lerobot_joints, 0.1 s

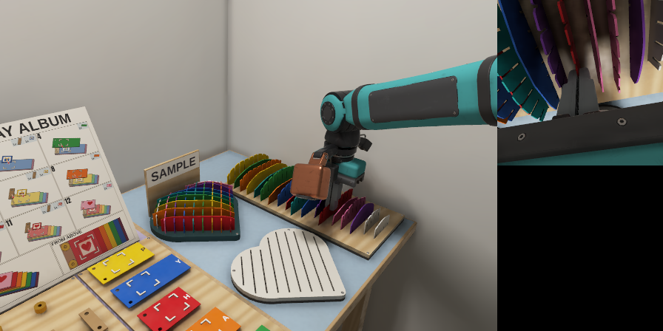R joints -22 2 109 0 68 -116, 617 220 35, 0 0 -100, -68 -73 0, 1. Base. Camera -108 450 482, 90 -4 -44, -3 -100 3
{"j1.pos": -21.5, "j2.pos": 2.1, "j3.pos": 109.2, "j4.pos": 0.1, "j5.pos": 68.4, "j6.pos": -115.7, "grip.pos": 1, "forward.pos": 0.0, "left.pos": 0.0, "turn_left.pos": 0.0}

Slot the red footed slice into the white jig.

{"j1.pos": -21.7, "j2.pos": 1.5, "j3.pos": 107.2, "j4.pos": -0.1, "j5.pos": 71.2, "j6.pos": -115.5, "grip.pos": 0, "forward.pos": 0.1, "left.pos": 0.1, "turn_left.pos": 0.0}
